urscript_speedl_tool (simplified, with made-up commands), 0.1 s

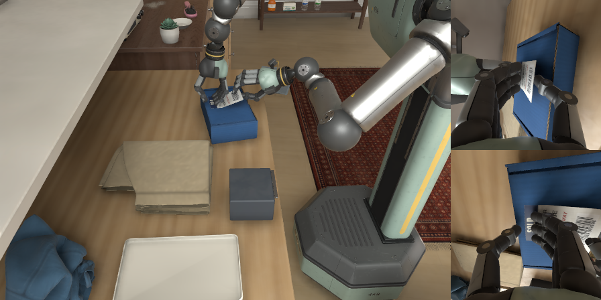R -60 631 1045, -13 99 -2, 97 14 20, 16, tips 0 -17 145, 23 17 147, 0 17 147, -23 17 147. L 40 616 1063, -86 45 26, 48 87 11, 20, tips 0 22 145, 23 -16 147, 0 -16 147, -23 -16 147. Base. Camera 721, -1 64 77, 100 1 0

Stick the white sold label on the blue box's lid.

right: speedl(in_tool([0.000, 0.000, 0.000, 0.00, 0.00, 0.00]), a=5)
right: rq_move(216)
right: set_thumb([0.000, 0.000, 0.000])
right: set_index([0.000, 0.000, 0.000])
right: set_middle([0.000, 0.000, 0.000])
right: set_ring([0.000, 0.000, 0.000])
left: speedl(in_tool([0.015, 0.007, -0.022, 0.00, 0.00, 0.00]), a=5)
left: rq_move(223)
left: set_thumb([0.000, -0.012, 0.000])
left: set_index([0.000, 0.000, 0.000])
left: set_middle([0.000, 0.000, 0.000])
left: set_ring([0.000, 0.000, 0.000])
set_base([0.000, 0.000, 0.00])
